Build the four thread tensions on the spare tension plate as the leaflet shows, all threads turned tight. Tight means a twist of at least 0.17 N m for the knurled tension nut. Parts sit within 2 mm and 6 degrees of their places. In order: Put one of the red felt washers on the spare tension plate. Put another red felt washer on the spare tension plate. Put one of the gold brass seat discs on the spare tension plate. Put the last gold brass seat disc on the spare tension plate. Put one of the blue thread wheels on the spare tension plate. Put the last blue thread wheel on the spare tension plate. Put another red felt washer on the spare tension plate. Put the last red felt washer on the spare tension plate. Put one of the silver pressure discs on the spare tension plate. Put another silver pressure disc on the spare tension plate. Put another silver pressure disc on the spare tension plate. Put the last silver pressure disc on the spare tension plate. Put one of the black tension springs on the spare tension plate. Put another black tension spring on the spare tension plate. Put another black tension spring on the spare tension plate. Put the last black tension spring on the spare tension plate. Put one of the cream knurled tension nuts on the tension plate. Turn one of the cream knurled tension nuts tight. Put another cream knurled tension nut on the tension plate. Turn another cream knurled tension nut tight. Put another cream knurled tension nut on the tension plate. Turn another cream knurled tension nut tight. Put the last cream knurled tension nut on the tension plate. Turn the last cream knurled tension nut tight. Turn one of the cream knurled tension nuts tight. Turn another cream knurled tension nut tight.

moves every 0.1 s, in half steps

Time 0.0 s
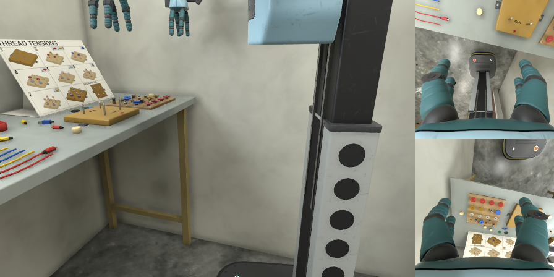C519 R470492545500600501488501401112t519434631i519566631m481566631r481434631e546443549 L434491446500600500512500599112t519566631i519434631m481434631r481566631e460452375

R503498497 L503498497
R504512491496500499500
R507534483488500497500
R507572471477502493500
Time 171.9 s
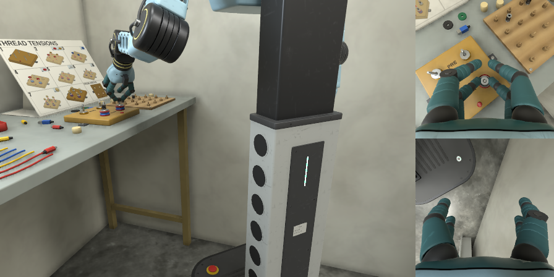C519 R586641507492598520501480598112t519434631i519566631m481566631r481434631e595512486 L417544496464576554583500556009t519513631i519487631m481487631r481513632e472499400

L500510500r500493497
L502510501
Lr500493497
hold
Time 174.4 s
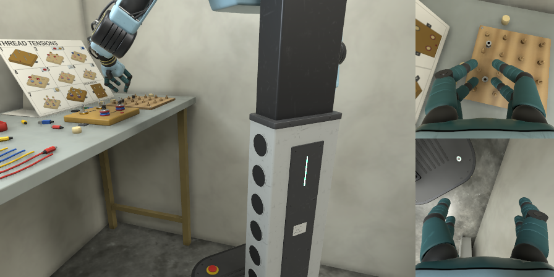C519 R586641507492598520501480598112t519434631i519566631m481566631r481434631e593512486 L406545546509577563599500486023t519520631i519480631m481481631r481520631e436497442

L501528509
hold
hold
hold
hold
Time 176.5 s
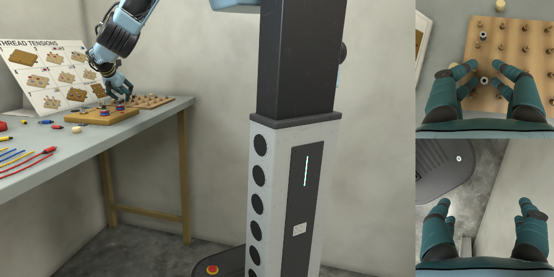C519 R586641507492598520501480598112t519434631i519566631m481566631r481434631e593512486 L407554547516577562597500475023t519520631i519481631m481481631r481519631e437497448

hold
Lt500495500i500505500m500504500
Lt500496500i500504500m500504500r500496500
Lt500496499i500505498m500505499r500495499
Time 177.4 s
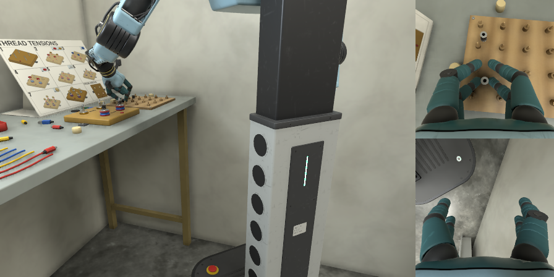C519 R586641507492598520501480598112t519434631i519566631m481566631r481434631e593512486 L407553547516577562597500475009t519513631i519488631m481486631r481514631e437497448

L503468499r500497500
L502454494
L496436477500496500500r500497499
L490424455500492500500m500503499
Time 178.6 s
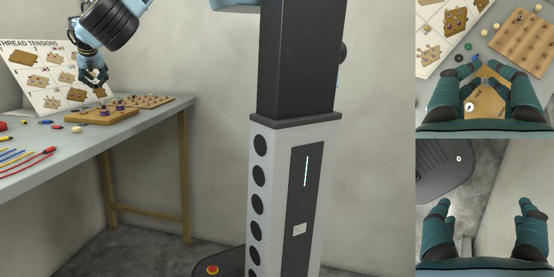C519 R586641507492598520501480598112t519434631i519566631m481566631r481434631e593512486 L395533501480576562595500532009t519513631i519488631m481487631r481513631e446492405

L469522376497448501500r500495498
L474532397498456499500m500505499
L483540433498470499500m500505499
L492542465497482501500
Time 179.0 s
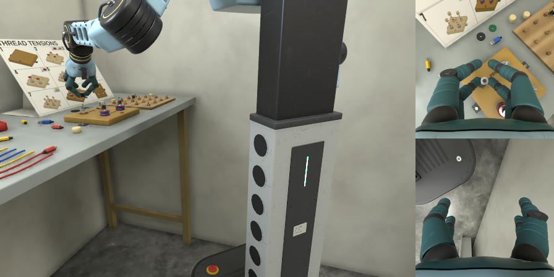C519 R586641507492598520501480598112t519434631i519566631m481566631r481434631e593512486 L390538485466576555585499553009t519513631i519488631m481487631r481513631e459493398

L499532487
hold
L501504498500498500500
Lm500506498r500495498
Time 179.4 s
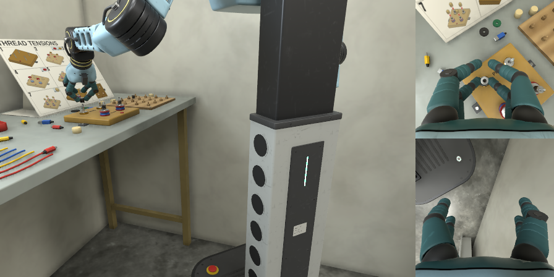C519 R586641507492598520501480598112t519434631i519566631m481566631r481434631e593512486 L390541484464577553583500555009t519513631i519488631m481487631r481513631e461494398

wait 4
Lr500494498
Lm500506498
hold
hold
Lm500507497
hold
hold
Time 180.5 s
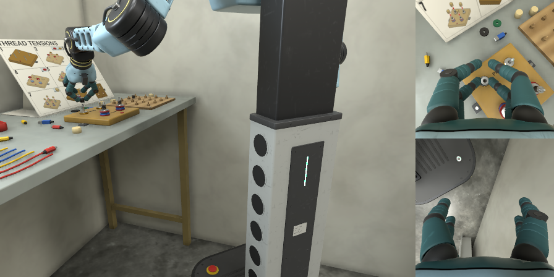C519 R586641507492598520501480598112t519434631i519566631m481566631r481434631e593512486 L390541484464577553583500556009t519513631i519488631m481487631r481513631e461494398

Lr500493498
hold
L500500500
L500504500
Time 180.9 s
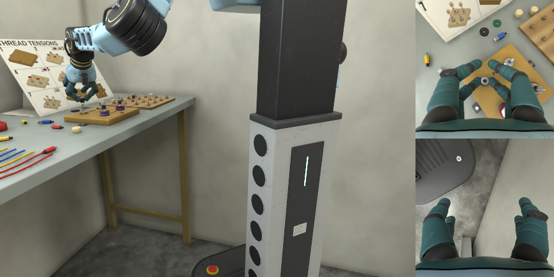C519 R586641507492598520501480598112t519434631i519566631m481566631r481434631e593512486 L390541484464577553583500556009t519513631i519488631m481487631r481513631e461494398

L500506500
L502508501
L502508501r500492498
L502510501
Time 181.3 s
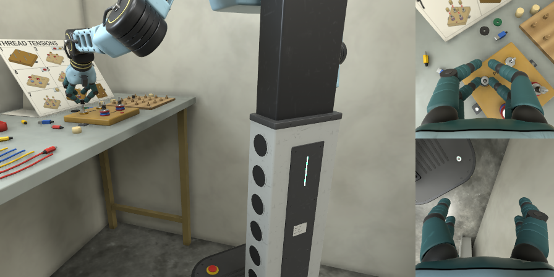C519 R586641507492598520501480598112t519434631i519566631m481566631r481434631e593512486 L390543484464577553583500556009t519513631i519488631m481487631r481513632e461495398

L502512501m500506498r500492497
L503514499
L501516498
L500516500m500507498
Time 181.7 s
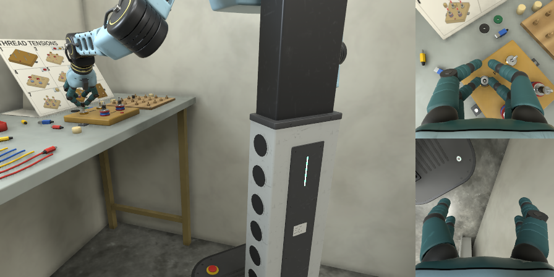C519 R586641507492598520501480598112t519434631i519566631m481566631r481434631e593512486 L390545483464577553583500556009t519513631i519488631m481487631r481513631e462495399

L502514501
L502512501
L502510501
L500508500
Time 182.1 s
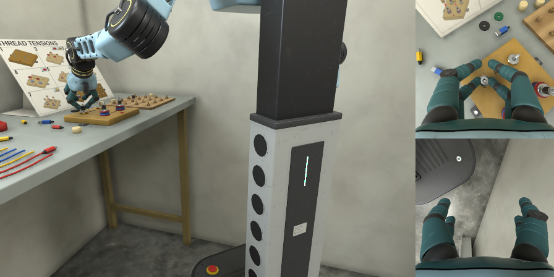C519 R586641507492598520501480598112t519434631i519566631m481566631r481434631e593512486 L390548484464577553583500556009t519513631i519488631m481487631r481513631e462496399

hold
Lm500508497
Lr500492496
hold
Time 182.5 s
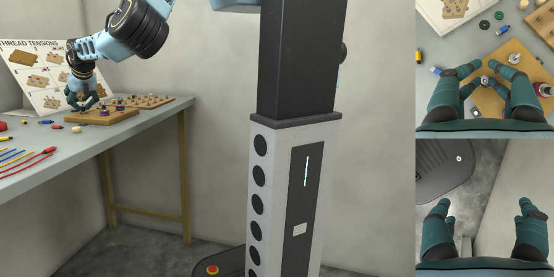C519 R586641507492598520501480598112t519434631i519566631m481566631r481434631e593512486 L390549483464577553583500556009t519513631i519488631m481487631r481513631e462496400

hold
hold
L502498501t500502500i500497500m500506497r500494497
Lt500507500i500493500m500500498r500500498
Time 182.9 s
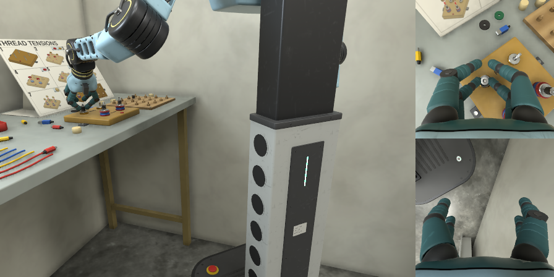C519 R586641507492598520501480598112t519434631i519566631m481566631r481434631e593512486 L390549483464577553583500556010t519513631i519487631m481487631r481513631e462496400

L502496501m500498498r500501498
L502492501m500498498r500502498
L503472499m500497499r500502499
L502448505m500497501r500503501
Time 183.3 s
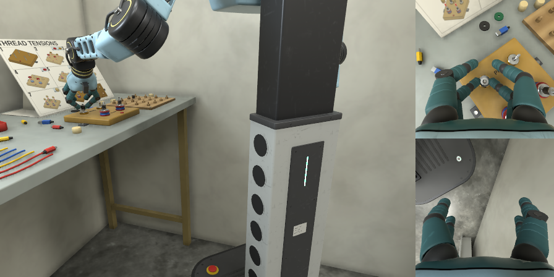C519 R586641507492598520501480598112t519434631i519566631m481566631r481434631e593512486 L390547484464577553583500556022t519519631i519481631m481485629r481515629e462495399

L509432532500502500500m500496502r500504502
L515426566500504500500
L525442606500514500500
L531460635500524500500e429514566
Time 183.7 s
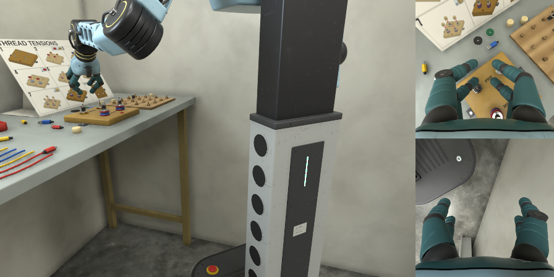C519 R586641507492598521501480598112t519434631i519566631m481566631r481434631e593512486 L392535493466577554585500553023t519520631i519481631m481481631r481518630e457496403

L537480652500536500500e419508580
L537490657500544500500
L539496657500550500500
L540502655502554501500
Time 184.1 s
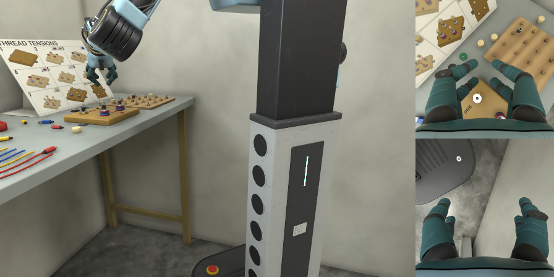C519 R586641507492598520501480598112t519434631i519566631m481566631r481434631e593512486 L398533520480577560595500532023t519520631i519481631m481481631r481519631e443498419

L540508655503556499500
L540512655503556499500
L539520653503552499500
L539528647502550501500
